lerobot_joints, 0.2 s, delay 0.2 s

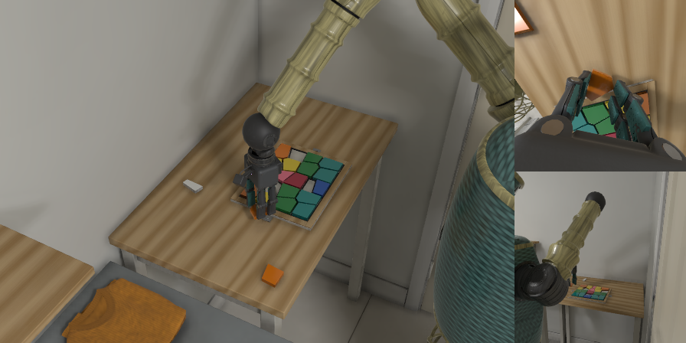R joints 133 5 35 111 -48 -39 1, 646 29 65, 0 1 -100, 88 -48 0, 41. Torso joints 636. Base. Camera 28 978 1173, 41 -63 -66, -84 -55 -1
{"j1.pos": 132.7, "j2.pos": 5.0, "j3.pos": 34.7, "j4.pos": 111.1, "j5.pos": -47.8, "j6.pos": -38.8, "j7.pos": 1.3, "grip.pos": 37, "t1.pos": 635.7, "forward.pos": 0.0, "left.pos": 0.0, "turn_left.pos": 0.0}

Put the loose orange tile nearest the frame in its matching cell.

{"j1.pos": 128.6, "j2.pos": 17.5, "j3.pos": 35.3, "j4.pos": 111.1, "j5.pos": -59.2, "j6.pos": -44.7, "j7.pos": -33.1, "grip.pos": 36, "t1.pos": 636.3, "forward.pos": 0.1, "left.pos": 0.0, "turn_left.pos": 0.0}
